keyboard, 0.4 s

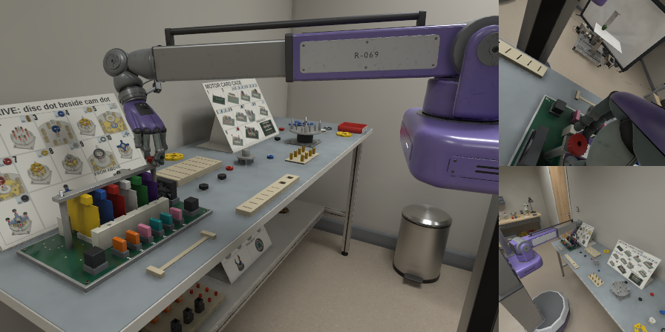R -230 252 813, -7 100 6, 70 9 -70, 34, tips 15 23 122, 24 72 123, 6 72 123, -8 31 78, -18 32 70. Base. Camera 394, 1 32 95, 100 -2 0

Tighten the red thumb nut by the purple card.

> q1 x2 thumb 0 3 0 index 0 -3 0 middle 0 -2 0
